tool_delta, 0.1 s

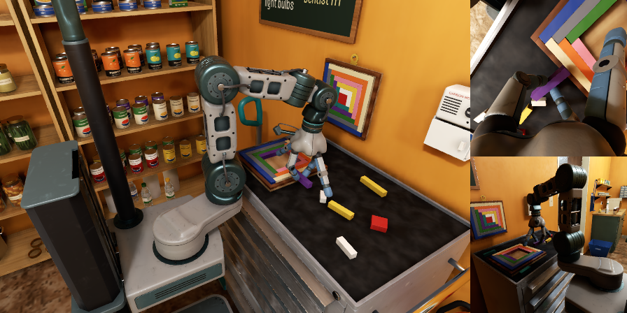R 196 545 748, -10 100 -1, 87 9 48, 14, tips 0 -16 158, 119 0 143, 0 18 158, -119 0 143. Base. Camera 1567, -1 54 84, 100 2 0

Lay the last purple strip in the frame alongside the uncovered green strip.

R568504502502502500486t500503499i500500500m500495498r500500500 B500500500
